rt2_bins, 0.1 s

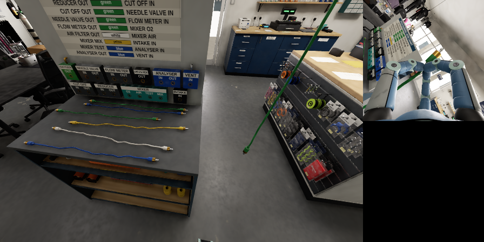R 450 31 663, 52 84 16, 68 -52 51, 0, tips 0 -6 134, 7 4 128, -4 10 135. Base. Head 12 44. Camera 64 227 543, 71 15 -69, 21 -98 0

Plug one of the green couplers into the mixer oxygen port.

0 128 128 128 128 128 128 228 128 128 128 128 128 128 128 128 128 128 128 128 128 128
